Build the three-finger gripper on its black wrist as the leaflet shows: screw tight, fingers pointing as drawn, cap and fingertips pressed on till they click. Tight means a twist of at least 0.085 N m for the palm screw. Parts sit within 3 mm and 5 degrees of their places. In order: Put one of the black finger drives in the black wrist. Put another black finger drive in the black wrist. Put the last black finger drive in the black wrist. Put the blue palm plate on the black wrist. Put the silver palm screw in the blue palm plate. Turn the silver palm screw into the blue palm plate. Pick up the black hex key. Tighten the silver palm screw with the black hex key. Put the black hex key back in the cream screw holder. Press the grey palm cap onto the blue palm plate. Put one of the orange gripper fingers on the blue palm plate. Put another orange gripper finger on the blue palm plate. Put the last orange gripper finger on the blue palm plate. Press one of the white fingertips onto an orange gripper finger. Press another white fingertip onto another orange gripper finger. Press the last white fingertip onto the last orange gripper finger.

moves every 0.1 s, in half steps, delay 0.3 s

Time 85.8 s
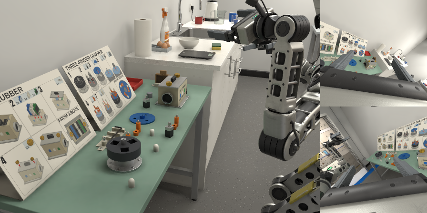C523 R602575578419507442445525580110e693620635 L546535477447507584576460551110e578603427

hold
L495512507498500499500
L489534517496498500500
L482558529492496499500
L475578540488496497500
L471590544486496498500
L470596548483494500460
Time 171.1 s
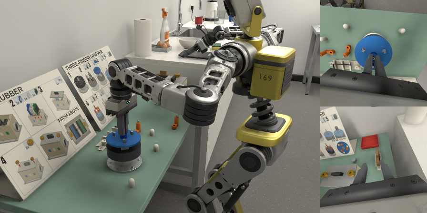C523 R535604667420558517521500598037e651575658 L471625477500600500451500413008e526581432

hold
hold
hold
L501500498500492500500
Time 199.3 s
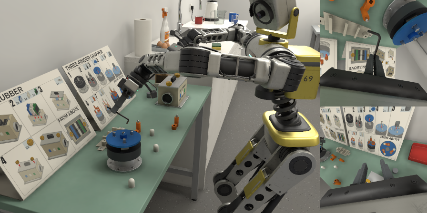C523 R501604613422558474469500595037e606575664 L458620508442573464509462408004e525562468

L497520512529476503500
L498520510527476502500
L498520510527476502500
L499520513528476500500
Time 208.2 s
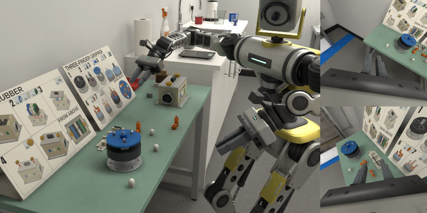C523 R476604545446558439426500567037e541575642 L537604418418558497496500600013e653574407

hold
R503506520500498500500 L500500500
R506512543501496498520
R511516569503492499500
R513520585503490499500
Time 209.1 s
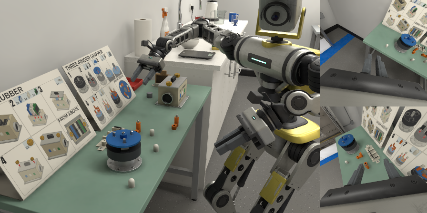C523 R479608562450559437422500562057e554565647 L536604418418558497496500600013e652574407

R516524599503482497500
R514526598505482498500
R514528598505482498500
R517530597505482498500
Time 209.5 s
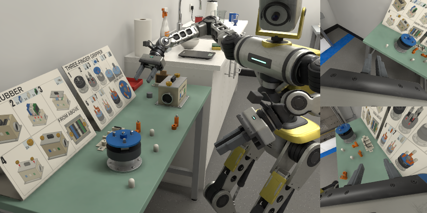C523 R482614583457561434416500554057e567563650 L536604418418558497496500600013e652574407

R516532599504484500500
R514534598504484500500
R513536596505484498500
R512542593505486498500
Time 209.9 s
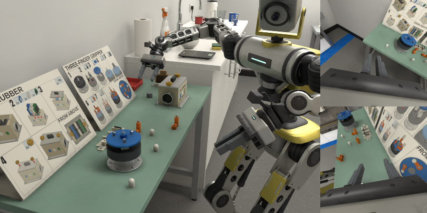C523 R485620604467564431410500543057e572565652 L536604418418558497496500600013e652574407

R512550589503488497500
R511554580503488497500
R507554557503490499500
R503552536503492499500
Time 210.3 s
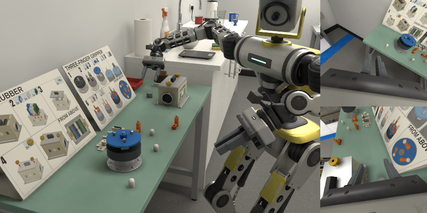C523 R488628625475566430406499533057e570568652 L536604418418558497496500600013e652574407

R500546515
R499536502503498499500
R499520497
R498508499
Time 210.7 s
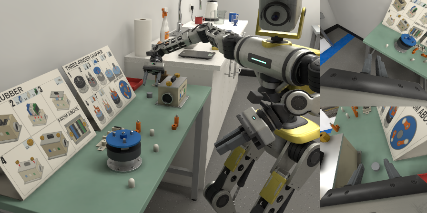C523 R489639636481567429404500527057e561571650 L536604418418558497496500600013e652574407

hold
hold
hold
R500512494
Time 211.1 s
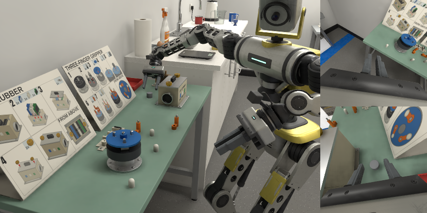C523 R489643636481568429403500526057e558572649 L536604418418558497496500600013e652574407

R498526488
R496530488
R496526490
R497520490
R499514493
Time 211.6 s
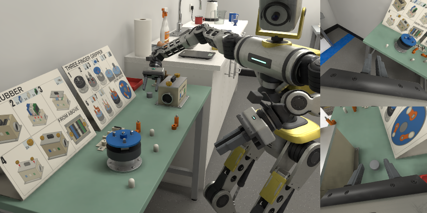C523 R489645634481568429403500526057e557573649 L536604418418558497496500600013e652574407

R500508496
hold
hold
R500500500502500501460
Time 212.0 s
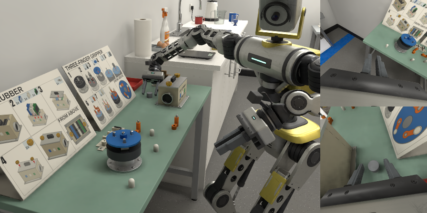C523 R488650633481568429403500526057e555574648 L536604418418558497496500600013e652574407

R500500500502500501460
R500500500500500500460
R499500502500500500490
R499500502500500500490
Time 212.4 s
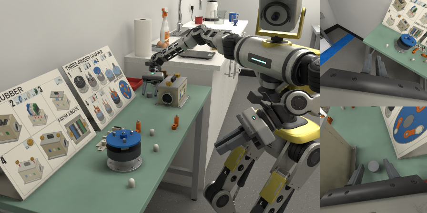C523 R488650632481568430403500526043e555574648 L536604418418558497496500600013e652574407

R500500500500500500490
hold
hold
hold
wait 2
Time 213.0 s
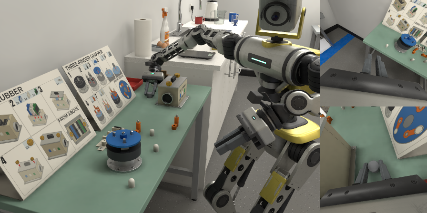C523 R488650632481568430403500526030e555574648 L536604418418558497496500600013e652574407

R500488504
R503472510
R505456515e528496511
R506444513e535496510
R502432484500502500500
R497426449500506500500
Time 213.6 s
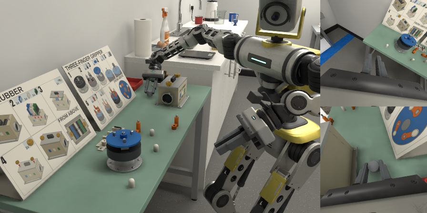C523 R489647634481569430403500526030e556573649 L536604418418558497496500600013e652574407

R492432423500508500500
R491444410498508499500
R489456400498508499500
R489462399500508500500
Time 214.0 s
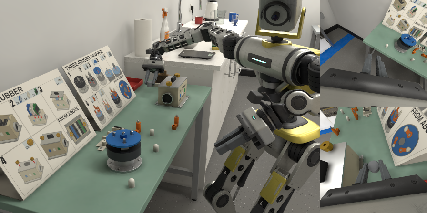C523 R489632628479569431404500529030e565571651 L536604418418558497496500600013e652574407

R488466396499508502500
R488468396497510501500
R486472395498510499500
R486474395500510500500
